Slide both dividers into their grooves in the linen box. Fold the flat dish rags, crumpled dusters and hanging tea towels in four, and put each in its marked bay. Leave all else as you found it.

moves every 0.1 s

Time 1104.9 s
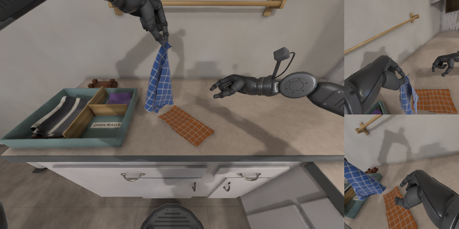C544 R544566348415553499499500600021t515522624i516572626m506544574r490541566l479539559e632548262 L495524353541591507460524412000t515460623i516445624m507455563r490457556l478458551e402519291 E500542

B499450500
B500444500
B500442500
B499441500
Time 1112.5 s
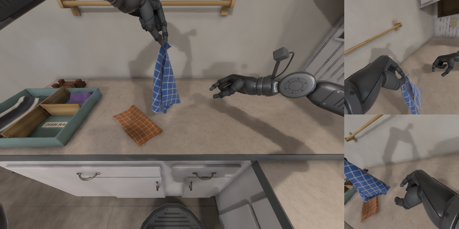C544 R543566348415553499499500600021t515522624i516572626m506544574r490541566l479539559e632548262 L494524353540591507460524412000t515460623i516445624m507455563r490457556l478458551e403519291 E500542

hold
hold
hold
hold
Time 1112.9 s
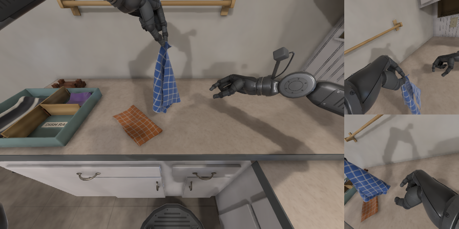C544 R543566348415553499499500600021t515522624i516572626m506544574r490541566l479539559e632548262 L494524353540591507460524412000t515460623i516445624m507455563r490457556l478458551e403519291 E500542

hold
hold
hold
hold
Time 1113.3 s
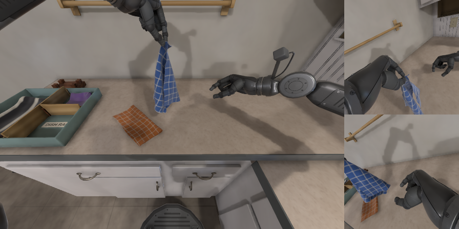C544 R543566348415553499499500600021t515522624i516572626m506544574r490541566l479539559e632548262 L494524353540591507460524412000t515460623i516445624m507455563r490457556l478458551e403519291 E500542

hold
hold
hold
hold
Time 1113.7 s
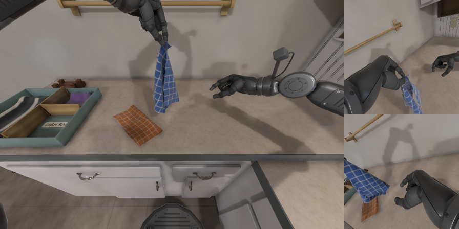C544 R543566348415553499499500600021t515522624i516572626m506544574r490541566l479539559e632548262 L494524353540591507460524412000t515460623i516445624m507455563r490457556l478458551e403519291 E500542

hold
hold
hold
hold
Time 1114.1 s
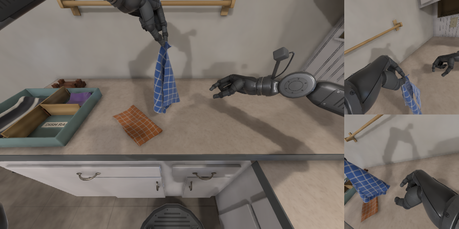C544 R543566348415553499499500600021t515522624i516572626m506544574r490541566l479539559e632548262 L494524353540591507460524412000t515460623i516445624m507455563r490457556l478458551e403519291 E500542

hold
hold
hold
hold
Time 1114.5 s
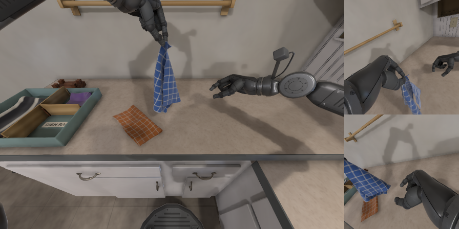C544 R543566348415553499499500600021t515522624i516572626m506544574r490541566l479539559e632548262 L494524353540591507460524412000t515460623i516445624m507455563r490457556l478458551e403519291 E500542

hold
L499499498500502500500
R499499499500499500500 L499499497500504500500
R499500499500499501500 L500498497501506500500
R499500499500499501500 L500498497501508500500
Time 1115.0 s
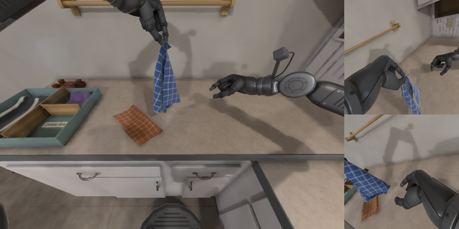C544 R543566348415553499498500600021t515522624i516572626m506544574r490541566l479539559e632548262 L494524352540591505456524414000t515460623i516445624m507455563r490457556l478458551e403520292 E500542

R500500499500498502500 L501498496501510500500
R500500500 L500498495501511500500
R500500500500498502500 L501498495501511500500
R499500499500498501500 L500498495501511500500
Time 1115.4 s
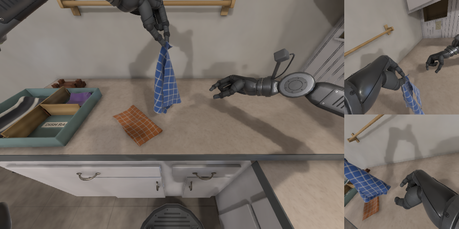C544 R543567348414551497496500600021t515522624i516572626m506544574r490541566l479539559e632549262 L495523351541591501444526421000t515460623i516445624m507455563r490457556l478458551e403522294 E500542

R499500499500498501500 L500498495501511500500
R499500499500498501500 L500498496501511500500
R499500500500498502500 L501498496501511500500
R499500500500498502500 L501499495500511500500
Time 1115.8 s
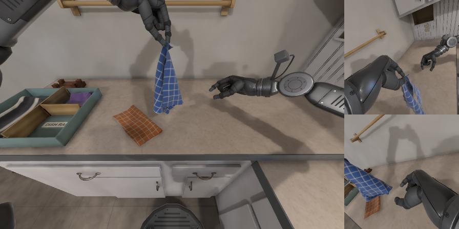C544 R543567348413550495494500600021t515522624i516572626m506544574r490541566l479539559e632550263 L496523350540592497434526429000t515460623i516445624m507455563r490457556l478458551e405525296 E500542

R499501500500498502500 L501498495501511500500
R499501499500498502500 L500499495501511500500
R499500499500498501500 L501498495501512500500
R499500499500498501500 L500498495501511500500e507502505
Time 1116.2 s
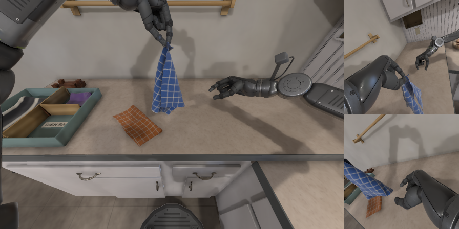C544 R543568348412547492491500600021t515522624i516572626m506544574r490541566l479539559e632552263 L496523348539592491423527442000t515460623i516445624m507455563r490457556l478458551e407528299 E500542

R499500500500498501500 L501498496501511500500e508501505
R499500500500498502500 L500498496501511500500
R499500500500498502500 L501498496500511499500
R499501500500498502500 L501499495500511500500
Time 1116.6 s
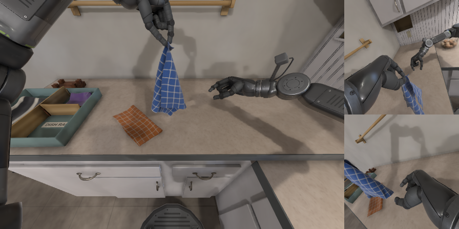C544 R543568349411545490488500599021t515522624i516572626m506544574r490541566l479539559e632553264 L497522347537592487416527452000t515460623i516445624m507455563r490457556l478458551e410528301 E500542

R499501500500498501500 L501499495501511500500
R499500500500498501500 L500498496501511500500
R499500500500498501500 L500498496501511500500
R499500500500498502500 L501499495501511500500
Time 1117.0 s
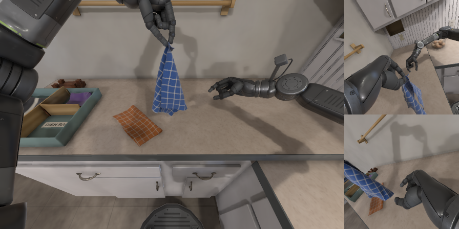C544 R543569349411544487485500599021t515522624i516572626m506544574r490541566l479539559e632554265 L497522345535592482410528467000t515460623i516445624m507455563r490457556l478458551e414529303 E500542

R499500500500498502500 L501499495501511500500
R499500500500498502500 L501498496501511499500
R499501500500497501500 L501498496501511499500
R499500500500498501500 L501498496501511500500
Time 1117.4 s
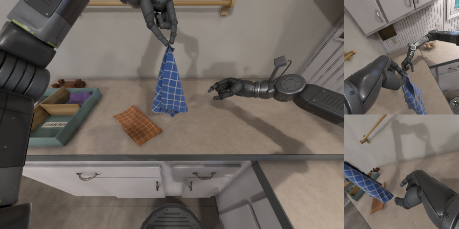C544 R543569349410541484482500598021t515522624i516572626m506544574r490541566l479539559e631555266 L498522344533592478406529481000t515460623i516445624m507455563r490457556l478458551e419530305 E500542

R499500501500498501500 L500499495501512500500
R499500500499498502500 L500499495501512500500
R499500501499498502500 L501499495501511499500
R499500501500498502500 L501498496500511499500
